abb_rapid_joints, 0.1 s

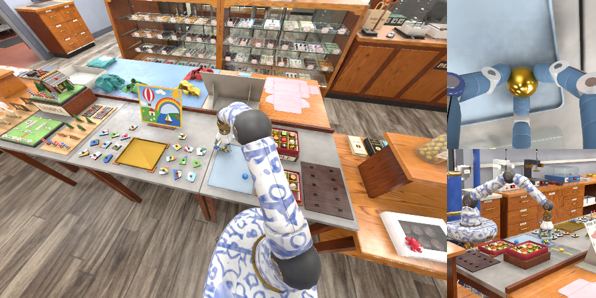R joints -36 50 -7 80 7 50 -19, 533 289 13, 0 0 -100, 70 71 0, 26, tips 0 -21 146, 19 11 146, -18 11 146. Torso joints 525. Base. Camera 13 169 713, 59 14 -80, 23 -97 0
MoveAbsJ [-35.9,50.5,-7.2,79.6,7.3,50.4,-18.9], vmax, fine, tool0;
g_MoveTo 26.4;
Set_thumb [0.0,-20.8,146.1];
Set_index [19.0,10.8,145.7];
Set_middle [-18.1,10.6,146.1];
Set_torso [524.9];
Set_base [0.0,0.0,0.0];

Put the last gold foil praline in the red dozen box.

MoveAbsJ [-36.9,48.1,-9.1,80.2,8.6,52.4,-20.1], vmax, fine, tool0;
g_MoveTo 11.7;
Set_thumb [0.0,-16.8,144.9];
Set_index [13.7,7.5,143.0];
Set_middle [-13.1,7.5,143.9];
Set_base [0.2,-0.1,0.0];
